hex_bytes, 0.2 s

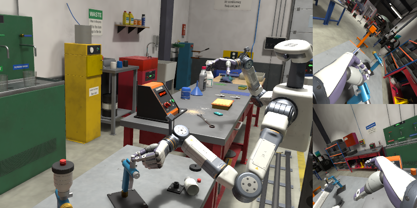R 351 183 1631, -46 43 -78, -88 -31 35, 96, tips 15 -12 123, 21 106 124, 4 106 125, -13 107 122, -28 104 102. L -53 451 1002, -95 25 -18, -21 -11 97, 0, tips 15 -35 124, 16 -55 126, 6 -45 63, -10 -43 56, -22 -41 51. Base. Camera 654, 1 24 97, 100 -5 0

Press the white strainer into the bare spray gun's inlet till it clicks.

8008008008008008000008008008008008008008008008008008008008008008008198037FE800800800FFF800800800800800800800800800800800800800800800800800800
